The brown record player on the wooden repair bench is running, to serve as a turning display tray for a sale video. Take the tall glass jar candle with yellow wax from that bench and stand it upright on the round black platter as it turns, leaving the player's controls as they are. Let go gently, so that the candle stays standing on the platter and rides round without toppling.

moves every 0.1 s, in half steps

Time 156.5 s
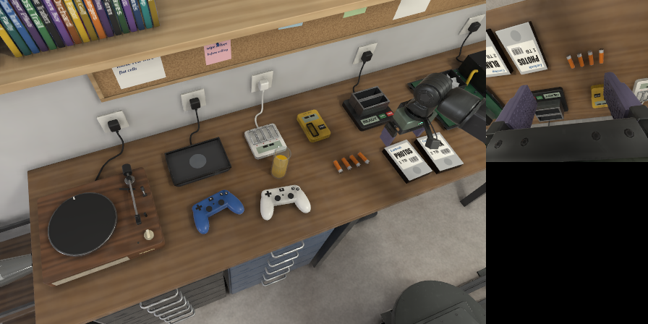C559 R621698394500600500406500465094e639649376

hold
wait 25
R485500502505496504500
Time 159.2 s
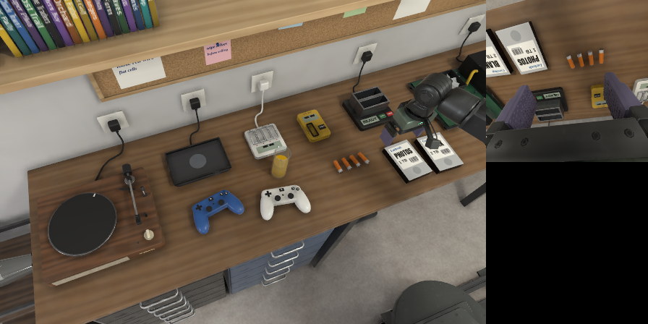C559 R621698394500600500406500465094e639649376

R466500502512490510500
R449498501517484513500
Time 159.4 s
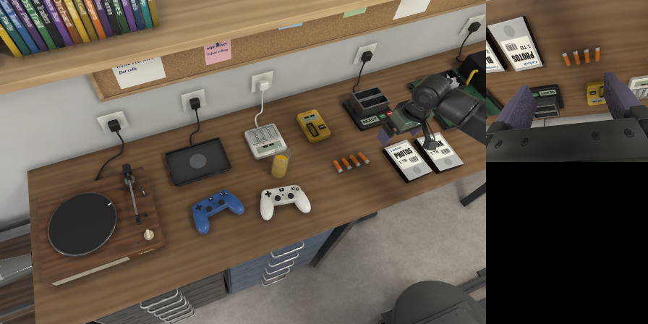C559 R617698395496600504408498461094e637649375

R437496500520480517500
R431492500521478519500
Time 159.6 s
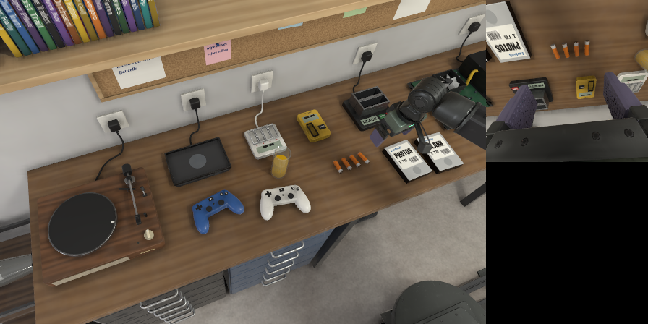C559 R610698395490599511411496454094e634649372

R430490497521480519500
R430486495521480519500
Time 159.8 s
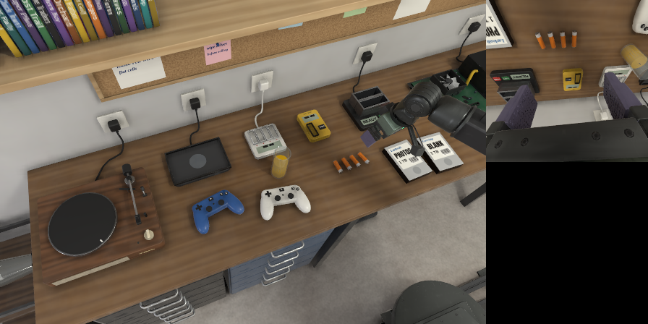C559 R603697394482597518415494447094e631649369

R429484493523478520500
R428482490523478520500
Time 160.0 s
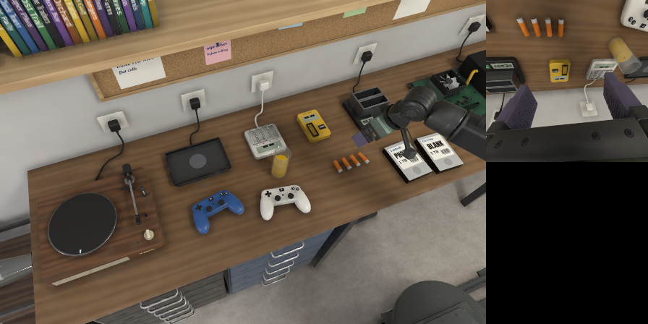C559 R595695394473593524421493440094e627649366

R426480488521480521500
R426476488521480521500
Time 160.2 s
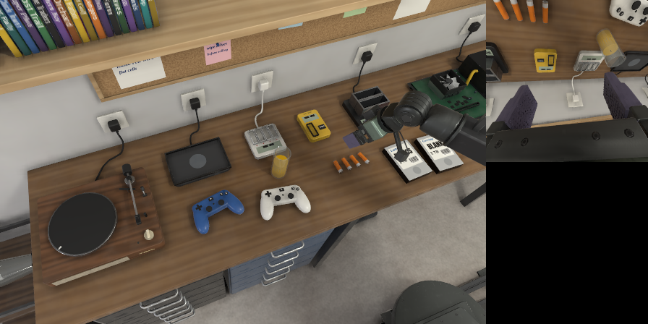C559 R586693392465589529426493433094e624649363

R429474485523478520500
R429472480523478520500
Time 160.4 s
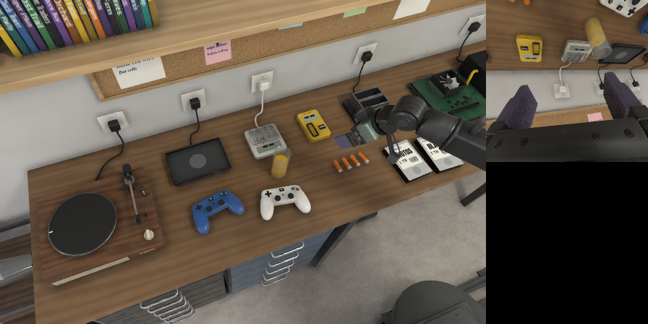C559 R579690391456583533433494426094e621649360

R429470478521478521500
R428468476521478521500
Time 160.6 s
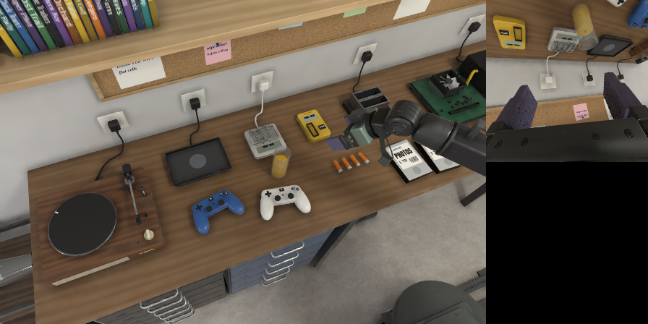C559 R571687388447577536439495421094e618649357

R432468475521480519500
R444474477518484516500
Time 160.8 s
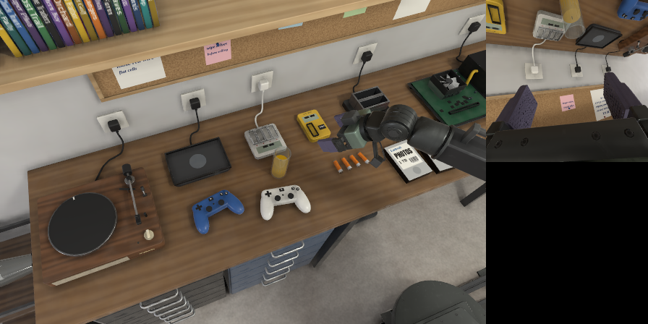C559 R563684386439570537446498416094e614649355

R461480484513488512500
R480488492
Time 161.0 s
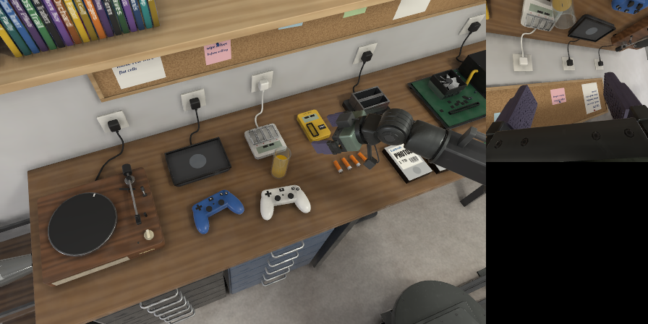C559 R558681384434565538450500413094e612650353

hold
R500498500
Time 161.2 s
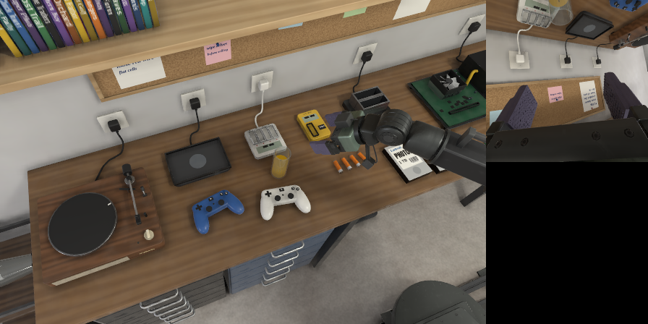C559 R558681383434565538451500413094e612649353

hold
hold
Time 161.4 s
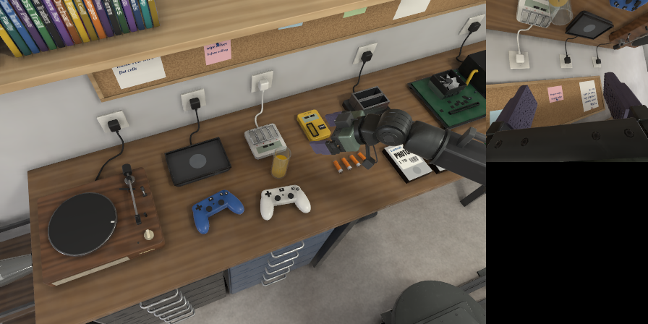C559 R558681383433564538451500413094e612649353

hold
hold
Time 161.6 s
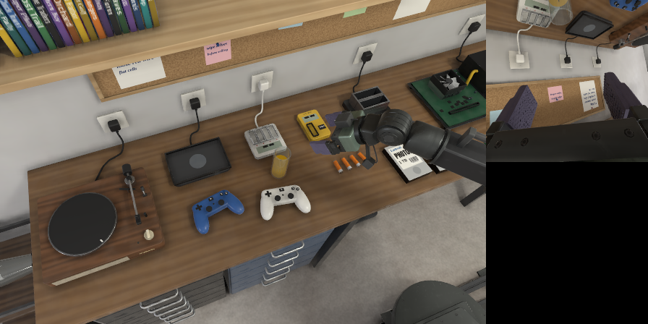C559 R558681383433564538451500413094e612649353

hold
hold
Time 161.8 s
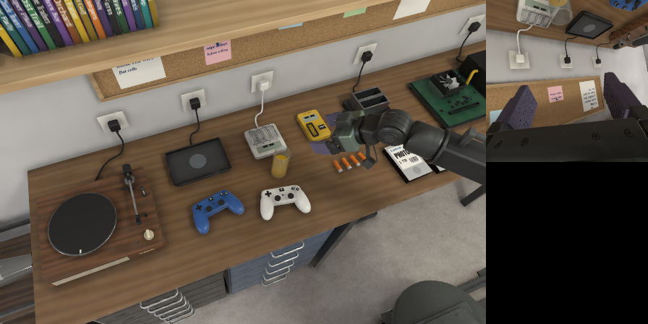C559 R558681383433564538451500413094e612649353

hold
R500506500e500506500
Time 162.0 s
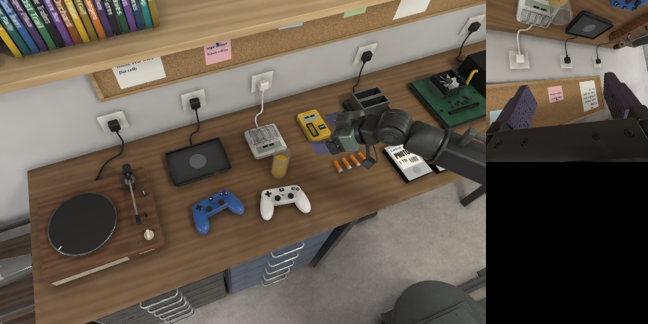C559 R558681383433564538451500413094e612649353

R500516500e500516500
R500528500e500528500
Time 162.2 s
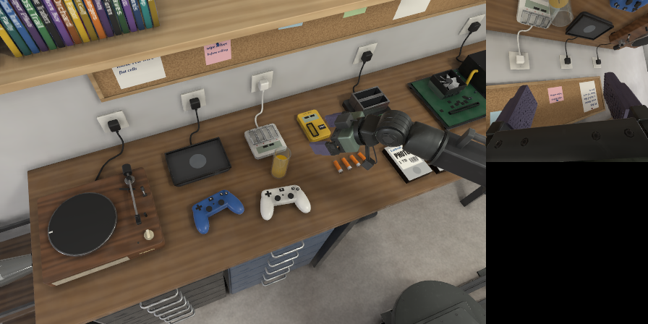C559 R558682383433564538451500413094e612651353

R500538500e500536500
R500546500e498542501
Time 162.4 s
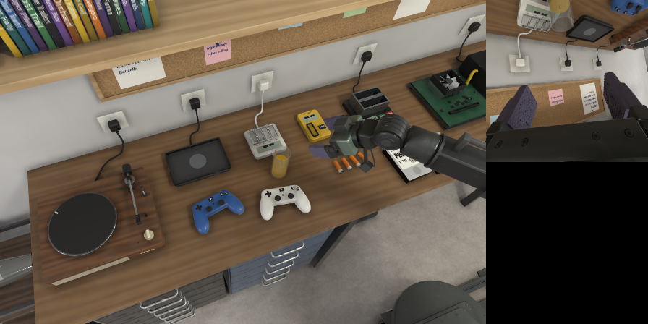C559 R558685383433564538451500413094e612655353

R500554500e497542503
R500554500e497542503
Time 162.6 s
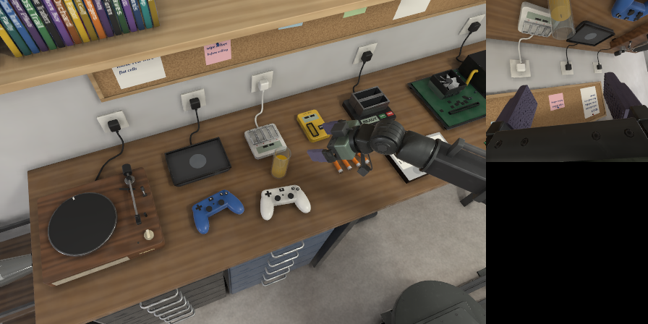C559 R558692383434565537451500413094e612660353

R500552500e498542501
R500552500e498542501
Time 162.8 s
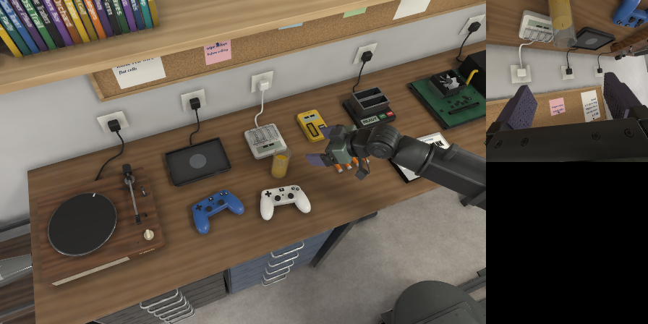C559 R558697383434566537451500413094e611665353

R500550500e500542500
R500548500e500542500
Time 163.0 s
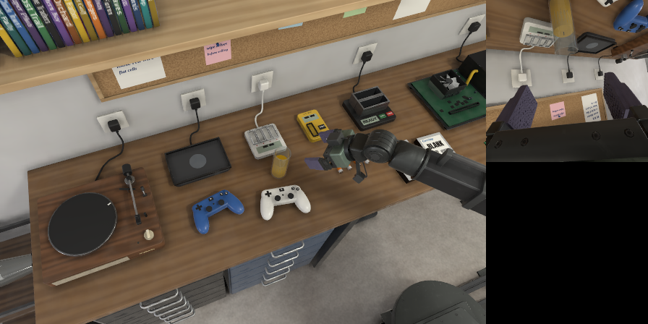C559 R558702383435566537451500413094e611670353

R500552500e499542502
R500550500e499542502
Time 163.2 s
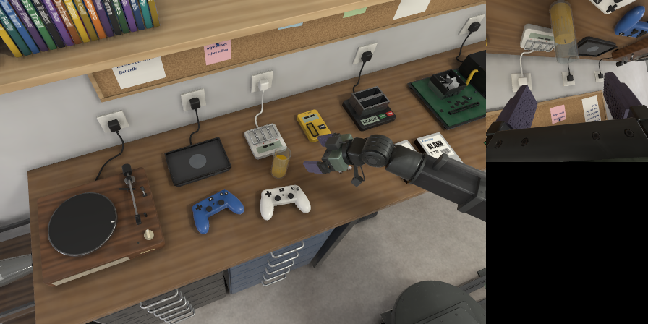C559 R558707383435566537451500413094e611675353

R500548500e500542500
R500550500e500542500
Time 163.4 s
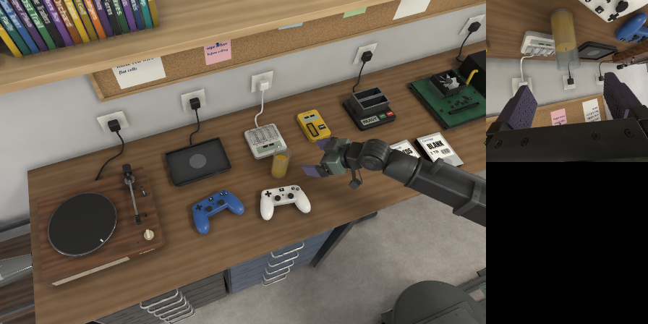C559 R558712383434566537451500413094e611680353

R500550500e500542500
R500552500e500542500
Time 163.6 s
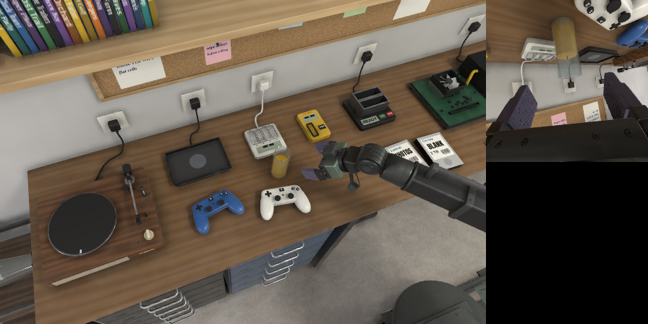C559 R558717383434566537451500413094e611685353

R500550500e500542500
R500548500e500542500
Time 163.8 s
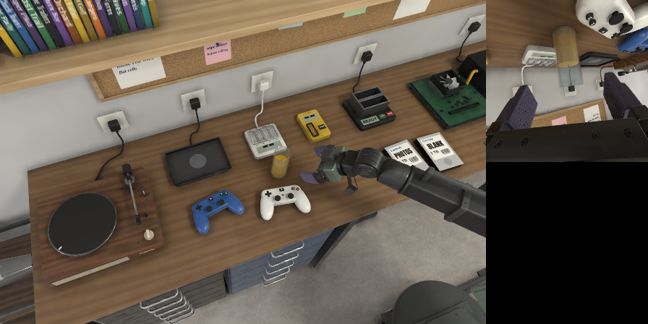C559 R558722383435566537451500413094e611690353

R500546500e502542501
R500540500e502542499
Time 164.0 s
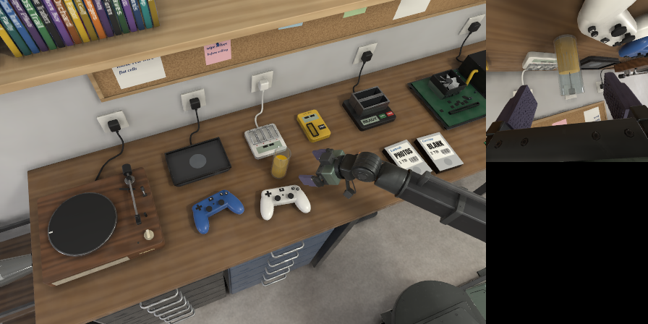C559 R558727383434565537451500413094e612695353

R500528500e502534499
R500514500e502516499
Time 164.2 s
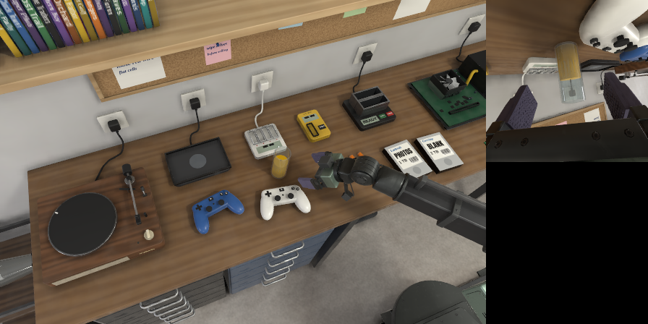C559 R558731383433564538451500413094e612699353

hold
hold
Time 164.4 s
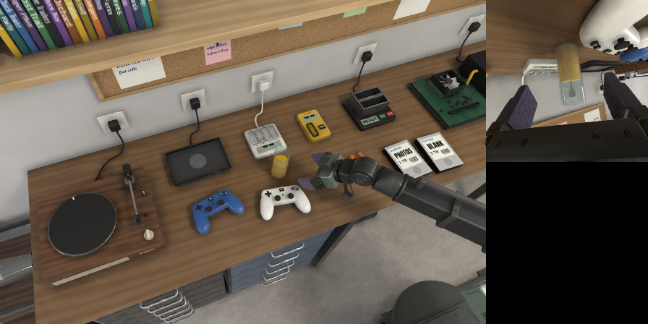C559 R558731383433564538451500413094e612700353

hold
hold
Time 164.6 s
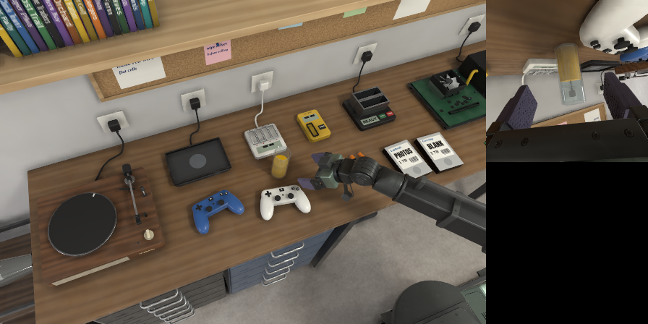C559 R558731383433564538451500413094e612700353

hold
hold
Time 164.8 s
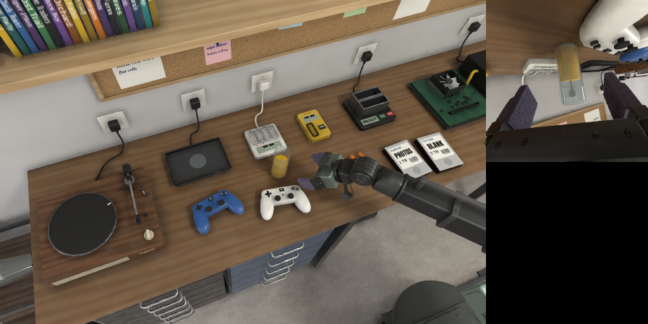C559 R558731383433564538451500413094e612700353

hold
hold
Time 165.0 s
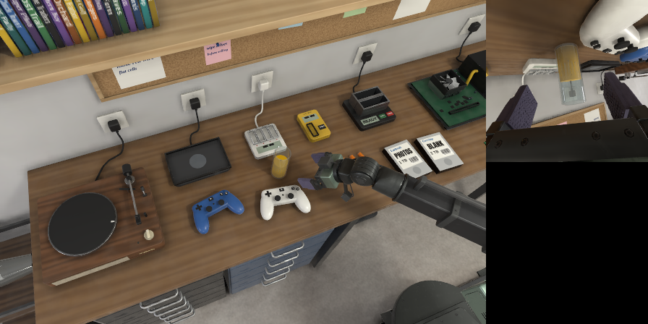C559 R558731383433564538451500413094e612700353

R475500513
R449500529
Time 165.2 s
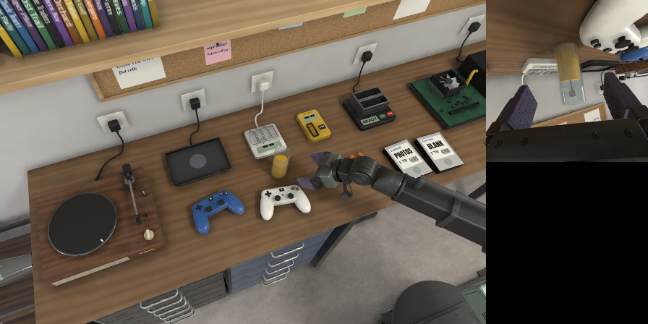C559 R556731385433564538451500413094e610700354

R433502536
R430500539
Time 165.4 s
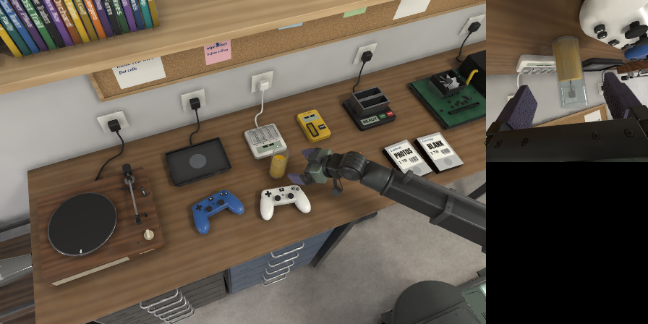C559 R548731389434565538451500413094e602700358

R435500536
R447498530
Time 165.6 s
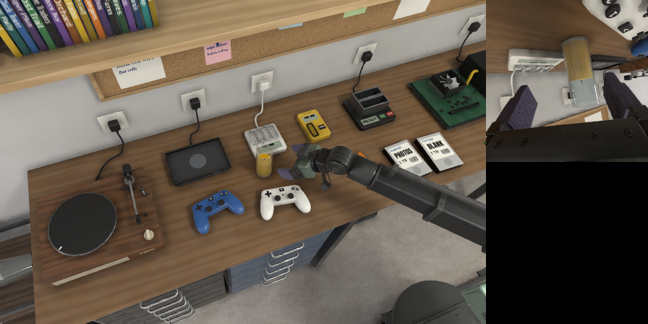C559 R540731393434565538451500413094e595700362

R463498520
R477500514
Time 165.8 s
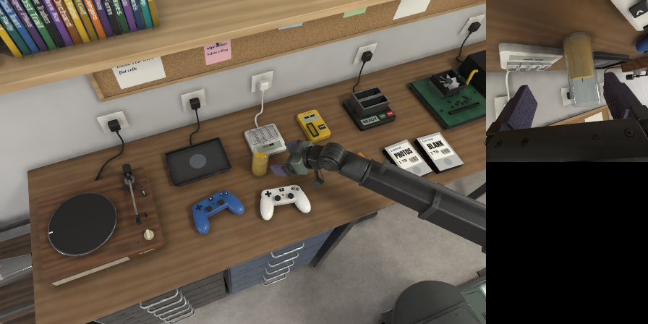C559 R536731395434565538451500413094e590700365

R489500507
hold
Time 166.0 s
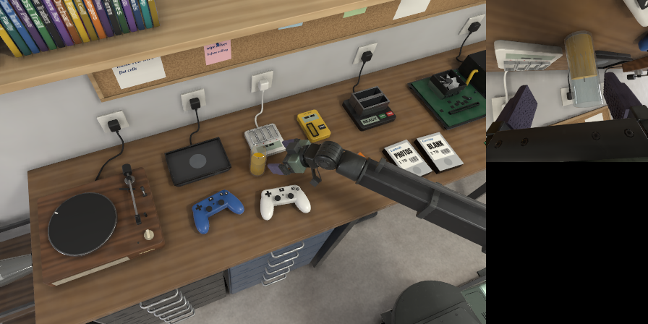C559 R535731396434565538451500413094e589700366

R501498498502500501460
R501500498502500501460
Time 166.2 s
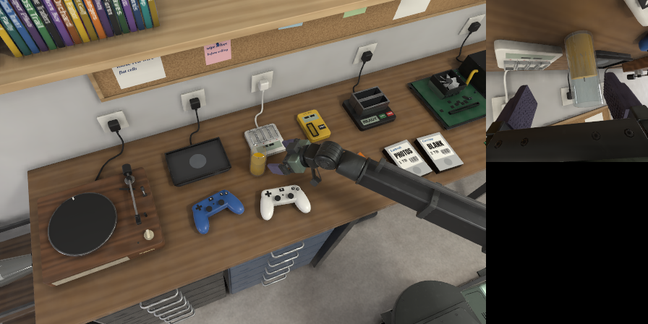C559 R534731396434564538451500413094e589700365

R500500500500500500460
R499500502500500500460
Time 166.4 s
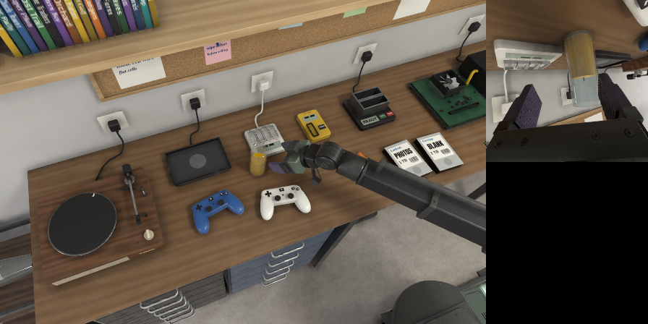C559 R534731396433564538451500413073e589700365

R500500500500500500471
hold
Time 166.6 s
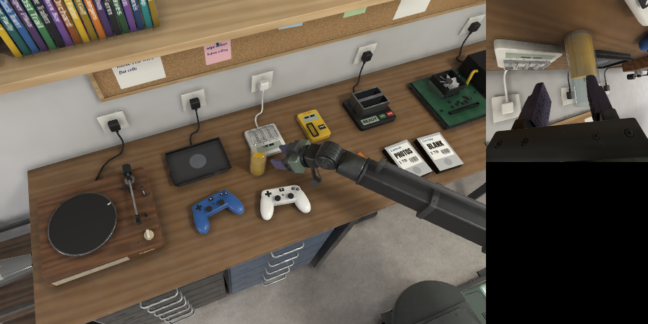C559 R534731396433564538451500413044e589700365

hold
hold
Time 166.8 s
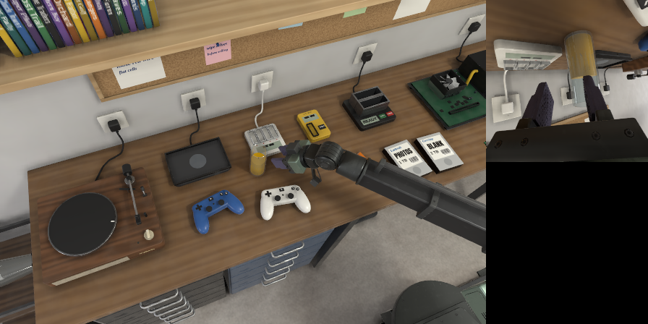C559 R534731396433564538451500413044e589700365

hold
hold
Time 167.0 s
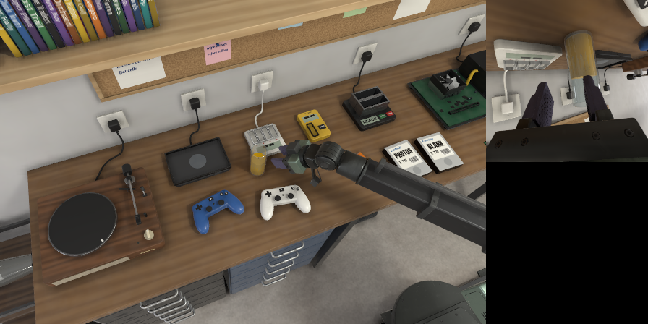C559 R534731396433564538451500413044e589700365

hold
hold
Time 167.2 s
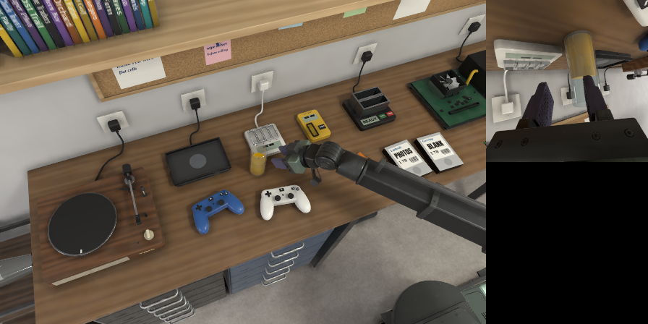C559 R534731396433564538451500413044e589700365

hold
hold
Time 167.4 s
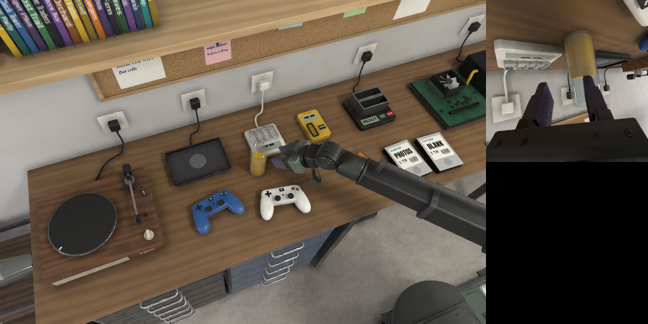C559 R534731396433564538451500413044e589700365

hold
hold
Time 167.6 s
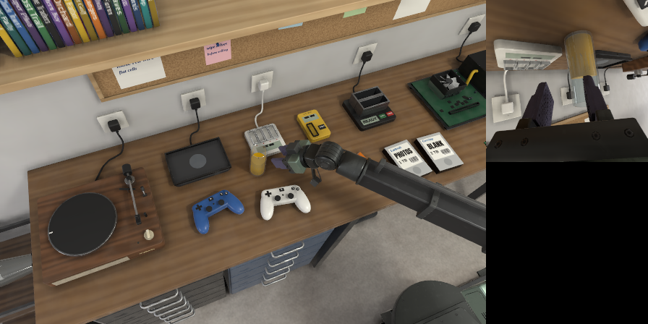C559 R534731396433564538451500413044e589700365

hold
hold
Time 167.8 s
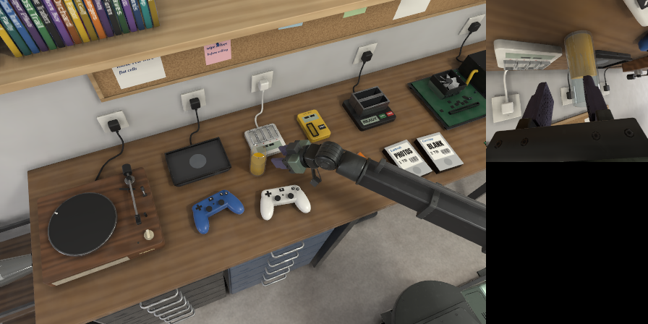C559 R534731396433564538451500413044e589700365

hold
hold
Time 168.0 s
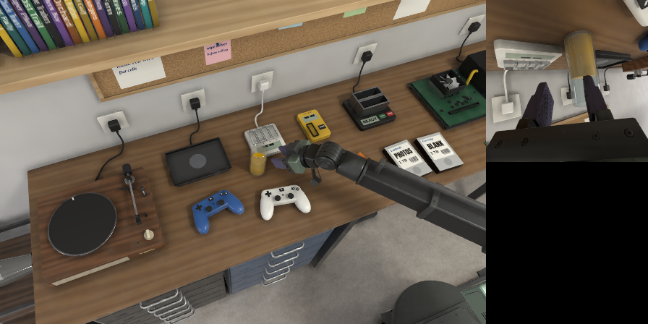C559 R534731396433564538451500413044e589700365

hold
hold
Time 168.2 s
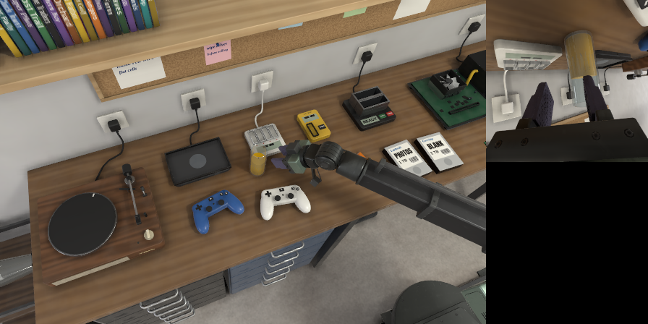C559 R534731396433564538451500413044e589700365

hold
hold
